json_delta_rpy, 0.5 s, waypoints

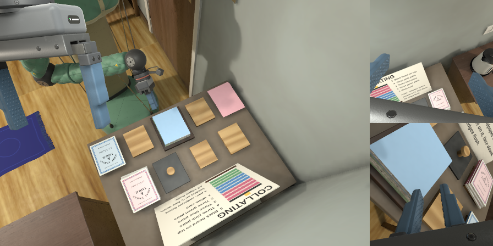R 517 8 928, 75 -18 -63, 49 -49 72, 24. L 760 -240 1591, 62 -38 -69, -67 -71 -21, 110. Base. Camera 946 -195 1859, -28 25 -93, 64 77 2

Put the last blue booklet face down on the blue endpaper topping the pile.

{"right": {"position": {"x": -26.3, "y": -90.5, "z": 1.5}, "rotation": {"roll": 41.9, "pitch": -0.6, "yaw": -33.8}}, "left": {"position": {"x": -0.2, "y": -0.9, "z": 0.0}}, "base": {"forward": 0.0, "left": 0.1, "turn_left": 0.0}}
